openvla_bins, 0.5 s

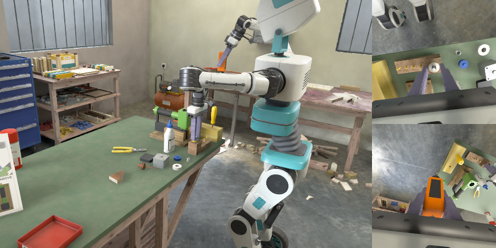R 198 -345 1721, -45 78 43, -32 31 -89, 42. L 49 62 1523, -6 93 35, -52 27 -81, 36. Base. Camera 1429, 5 -94 -35

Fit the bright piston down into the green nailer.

128 128 128 128 128 128 63 128 122 126 128 128 127 0 128 128 128
